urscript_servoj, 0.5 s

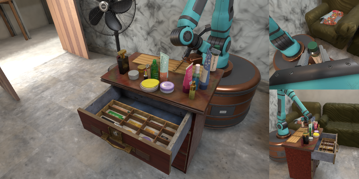R joints -7 5 132 29 99 22, 385 150 747, -80 38 -47, 43 90 0, 35. Camera 1217 555 1152, -47 -65 -59, -77 63 -8
servoj([-0.1302, 0.0898, 2.3061, 0.5023, 1.7230, 0.3820])
rq_move(174)

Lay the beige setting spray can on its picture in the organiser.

servoj([-0.0261, -0.0018, 2.0944, 0.3988, 1.8211, 0.5162])
rq_move(183)
